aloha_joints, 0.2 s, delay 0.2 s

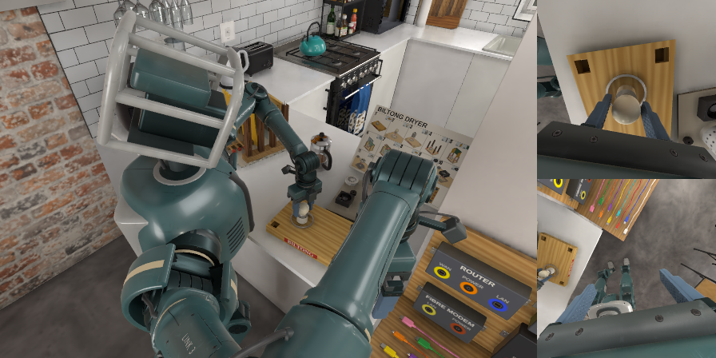R joints 149 46 -118 109 -48 96 -125, 357 -207 439, 0 0 -100, 0 -100 0, 110. L joints 87 71 -113 126 -107 70 -1, 332 287 86, 0 0 -100, 86 50 0, 51. Torso joints 489. Base. Camera 184 -497 899, 3 76 -65, 100 -4 0
[1.522, 1.237, -1.969, 2.205, -1.861, 1.228, -0.020, 0.46, 2.607, 0.810, -2.060, 1.906, -0.842, 1.668, -2.186, 1.00, 0.489, 0.000, 0.000, 0.000]

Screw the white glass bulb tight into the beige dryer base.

[1.462, 1.243, -1.899, 2.204, -1.866, 1.250, 0.870, 0.46, 2.607, 0.810, -2.060, 1.905, -0.842, 1.669, -2.186, 1.00, 0.489, 0.000, 0.000, 0.000]
